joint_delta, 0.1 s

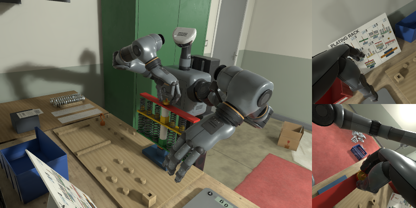R joints 107 18 -53 80 123 -79 -30, 377 237 1197, 0 0 -100, -53 85 0, 30, tips 17 23 124, 26 70 124, 6 70 125, -13 41 66. L joints 36 88 -1 78 98 -85 6, 560 533 1173, 0 -26 -97, -100 1 0, 96, tips 17 13 122, 29 -106 123, 6 -107 125, -18 -107 121. Torso joints 620. Camera 898 810 1486, -59 -72 -38, -79 61 6

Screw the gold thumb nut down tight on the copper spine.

R499501497504497505505494t500506500i500497501m500495500r500500500
